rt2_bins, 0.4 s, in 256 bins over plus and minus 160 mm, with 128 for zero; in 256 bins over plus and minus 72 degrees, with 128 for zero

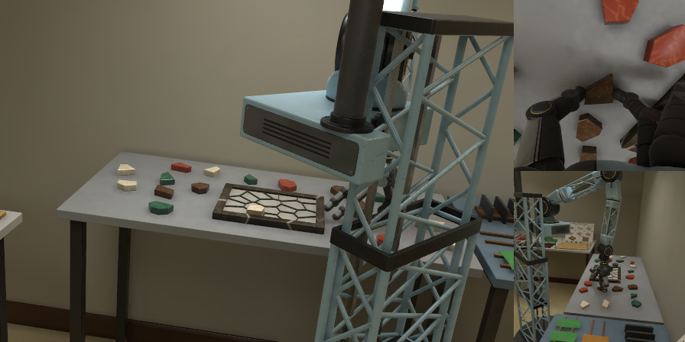R 263 -394 29, 2 2 -100, 41 91 3, 47, tips 0 -36 176, 30 124 157, 0 34 179, -30 124 157. Base. Camera -647 968 681, 68 -66 -33, -67 -74 11

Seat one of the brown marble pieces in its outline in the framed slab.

0 128 128 134 128 128 128 204 128 134 127 128 120 135 128 121 125 128 120 135 128 128 128
